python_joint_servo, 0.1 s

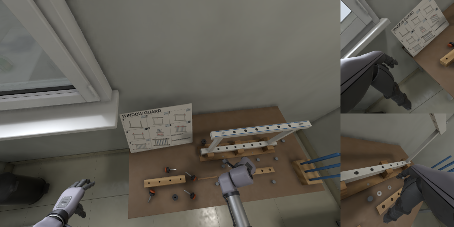R joints -16 6 96 -30 -64 72, 345 -390 142, 0 0 -100, 50 -86 0, 71, tips 15 -12 123, 26 105 125, 5 43 75, -11 40 66, -27 38 60. L joints -47 37 137 8 -50 28, 271 337 278, 0 0 -100, -100 9 0, 96, tips 15 12 123, 26 -105 124, 5 -106 125, -16 -106 122, -40 -102 103. Torso joints 621. Base. Head -6 60. Camera 226 -7 998, 50 -6 -87, -11 -99 0
right.servo_j([-0.283, 0.101, 1.676, -0.518, -1.120, 1.252])
right.gripper.move(0.071)
right.move_thumb(0.015, -0.012, 0.123)
right.move_index(0.026, 0.105, 0.125)
right.move_middle(0.005, 0.043, 0.075)
right.move_ring(-0.011, 0.040, 0.066)
right.move_little(-0.027, 0.038, 0.060)
left.servo_j([-0.814, 0.648, 2.386, 0.140, -0.877, 0.487])
left.gripper.move(0.096)
left.move_thumb(0.015, 0.012, 0.123)
left.move_index(0.026, -0.105, 0.124)
left.move_middle(0.005, -0.106, 0.125)
left.move_ring(-0.016, -0.106, 0.122)
left.move_little(-0.040, -0.102, 0.103)
torso.move(0.621)
base.move(0.000, 0.000, 0.000)
head.move(-0.111, 1.046)

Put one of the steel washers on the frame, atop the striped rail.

right.servo_j([-0.284, 0.100, 1.682, -0.518, -1.126, 1.249])
right.gripper.move(0.070)
right.move_thumb(0.015, -0.012, 0.124)
right.move_little(-0.027, 0.037, 0.061)
left.servo_j([-0.820, 0.662, 2.390, 0.137, -0.874, 0.504])
torso.move(0.597)
